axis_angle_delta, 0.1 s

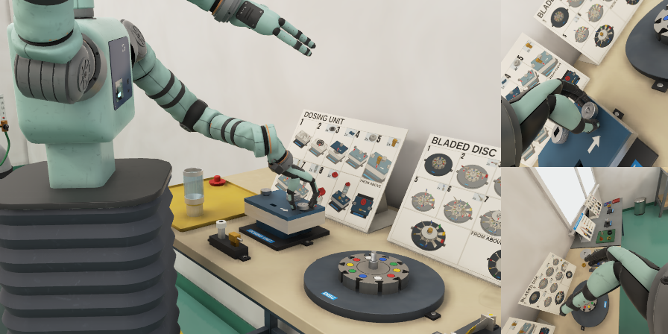R 405 -145 546, 61 66 -43, 57 -75 -33, 81, tips 13 -10 103, 18 89 104, 3 90 105. L 461 206 103, 0 0 -100, -94 -35 0, 34, tips 13 -16 105, 20 -63 105, 5 -63 105. Base. Camera 324 -1212 610, 0 96 -27, 100 -1 -2

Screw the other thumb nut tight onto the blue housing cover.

right position: 0.1 0.0 0.0
left position: 0.3 0.0 0.0; rotation: 0.81 0.49 -0.34 0.1; gripper: 3.4; thumb: 0.0 -0.2 0.0; index: 0.0 0.1 0.0; middle: 0.0 0.1 0.0
base: 0.0 0.0 0.0
